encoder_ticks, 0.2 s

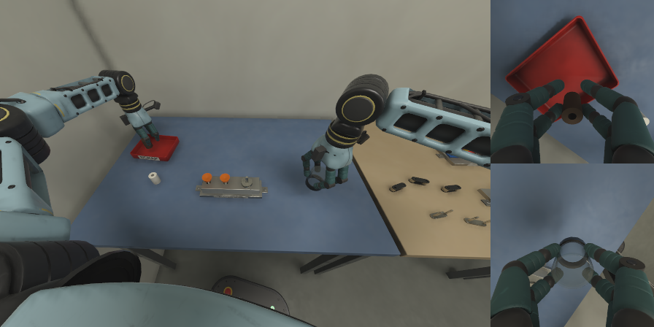R joints 103 36 -93 107 101 -91 -148, 432 -98 158, 0 0 -100, -79 -62 0, 27, tips 19 -22 130, 19 22 130, -19 21 130, -19 -20 130. L joints 106 64 -119 61 104 -81 56, 511 530 80, 0 -1 -100, -46 -89 1, 19, tips 19 18 131, 19 -18 131, -19 -19 132, -19 19 132. Torso joints 676. Base. Camera 128 22 522, 62 17 -77, 27 -96 0
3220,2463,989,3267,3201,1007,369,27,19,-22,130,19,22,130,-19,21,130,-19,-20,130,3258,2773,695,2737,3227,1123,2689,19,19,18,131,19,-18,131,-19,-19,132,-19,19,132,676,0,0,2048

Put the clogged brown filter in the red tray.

3220,2463,989,3267,3201,1007,369,12,18,-5,125,22,-5,118,-16,-5,118,-16,5,119,3258,2773,695,2737,3227,1123,2689,19,19,18,132,19,-18,131,-19,-7,128,-19,6,128,676,0,0,2048
